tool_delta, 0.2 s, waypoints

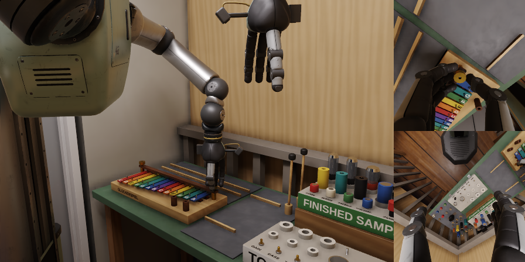R 131 65 679, 0 100 0, -4 0 100, 126, tips 0 -75 145, 23 74 147, 0 74 147, -23 74 147. L 44 445 1099, 0 100 0, -23 0 -97, 23, tips 0 21 145, 23 -11 145, 0 -20 147, -23 -11 144. Base. Camera 531, -1 24 97, 100 3 0

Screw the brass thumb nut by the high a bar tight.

R500500500500500500500 L501499500501500450509t500506499i500491501m500494500r500491501 B500500500
